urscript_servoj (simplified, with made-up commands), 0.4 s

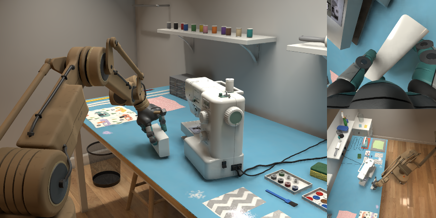R joints -4 67 117 -26 78 -114, 814 -38 89, 24 -41 -88, -45 76 -47, 95, tips 0 -23 125, 65 38 117, -65 38 117. Torso joints 47. Camera -442 -365 600, 93 22 -31, 23 -97 -2
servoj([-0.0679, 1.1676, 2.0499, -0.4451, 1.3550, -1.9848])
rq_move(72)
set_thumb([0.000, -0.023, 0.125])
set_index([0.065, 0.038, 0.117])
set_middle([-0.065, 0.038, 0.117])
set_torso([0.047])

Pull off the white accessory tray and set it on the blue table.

servoj([-0.0778, 1.1859, 2.0746, -0.4282, 1.3729, -1.9815])
rq_move(100)
set_thumb([0.000, -0.002, 0.114])
set_index([0.057, 0.033, 0.120])
set_middle([-0.058, 0.034, 0.120])
